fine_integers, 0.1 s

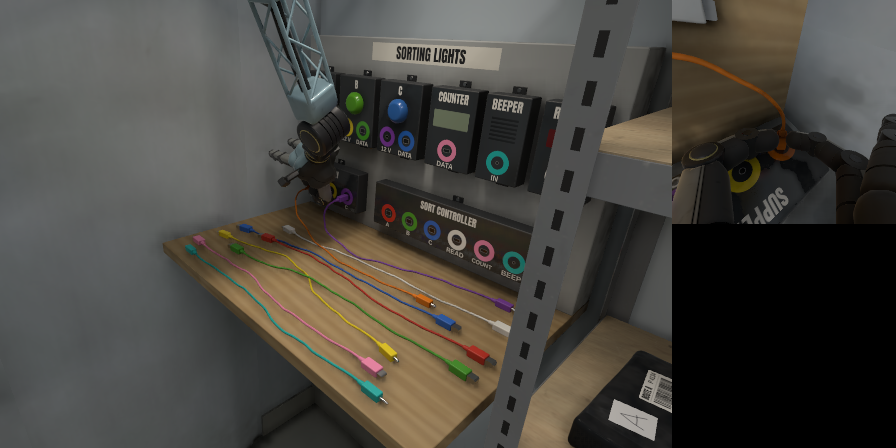R 875 355 77, 32 65 -69, -17 75 64, 7, tips 0 -18 157, 30 124 158, 0 12 160, -30 126 155. Camera 255 -535 447, 57 71 -40, 79 -62 3
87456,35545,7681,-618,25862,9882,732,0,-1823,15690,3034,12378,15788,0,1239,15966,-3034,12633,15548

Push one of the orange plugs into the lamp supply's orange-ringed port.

86614,35157,8153,-640,25857,9896,856,0,-1852,15674,3034,12339,15900,0,1294,15935,-3034,12572,15551
